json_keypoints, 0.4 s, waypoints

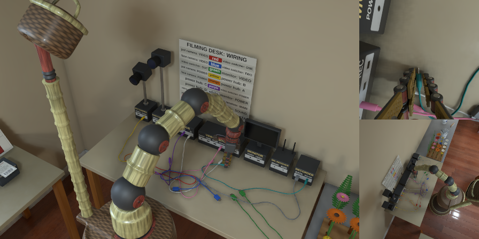R 674 -122 885, -3 8 -100, -93 -36 0, 15. Base. Camera -596 -626 2271, 66 41 -63, 52 -85 -1
{"arm": {"points": [677.4, -131.5, 1005.0, 689.9, -115.7, 885.5, 657.3, -128.5, 885.5]}, "base": [0.0, 0.0, 0.000]}

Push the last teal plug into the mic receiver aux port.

{"arm": {"points": [672.2, -117.1, 1002.9, 685.3, -101.9, 883.3, 652.6, -114.4, 883.2]}, "base": [-0.2, 0.1, 0.000]}
